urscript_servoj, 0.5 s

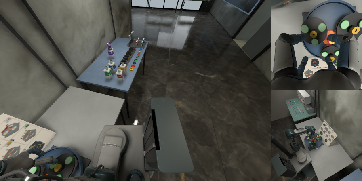R joints -83 93 -1 116 0 65 -34, 379 114 204, 0 0 -100, 91 41 0, 99, tips 0 -59 157, 59 0 157, 0 59 158, -59 0 157. Torso joints 579. Base. Head -90 52. Camera -60 88 744, 0 -62 -79, -100 0 0
servoj([-1.4555, 1.6207, -0.0223, 2.0312, 0.0067, 1.1355, -0.5930])
rq_move(97)
set_thumb([0.000, -0.059, 0.157])
set_index([0.059, 0.000, 0.157])
set_middle([0.000, 0.059, 0.158])
set_ring([-0.059, 0.000, 0.157])
set_torso([0.579])
set_base([0.000, 0.000, 0.0000])
set_head([-1.5689, 0.9060])

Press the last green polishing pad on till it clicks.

servoj([-1.3745, 1.4656, 0.0584, 1.8274, -0.0040, 1.2546, -0.7691])
rq_move(96)
set_middle([0.000, 0.059, 0.157])
set_base([0.000, 0.000, -0.0001])
set_head([-1.5667, 0.9057])
